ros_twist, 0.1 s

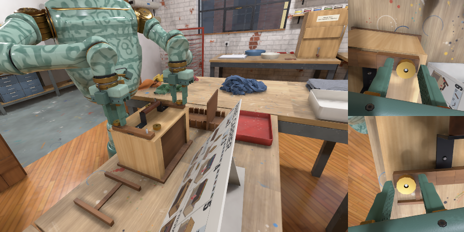R 454 -130 206, -1 0 -100, 83 55 -1, 38. L 467 127 206, 0 0 -100, 95 33 0, 38. Base. Camera 962 -253 457, -73 51 -46, 60 80 -7

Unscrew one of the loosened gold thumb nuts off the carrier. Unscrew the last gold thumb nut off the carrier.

right_twist: {linear: {x: 0.000, y: 0.000, z: 0.000}, angular: {x: 0.00, y: 0.00, z: 0.00}}
right_gripper: {position: 0.038}
left_twist: {linear: {x: 0.000, y: 0.000, z: 0.000}, angular: {x: 0.00, y: 0.00, z: 0.00}}
left_gripper: {position: 0.038}
cmd_vel: {linear: {x: 0.000, y: 0.000}, angular: {z: 0.00}}
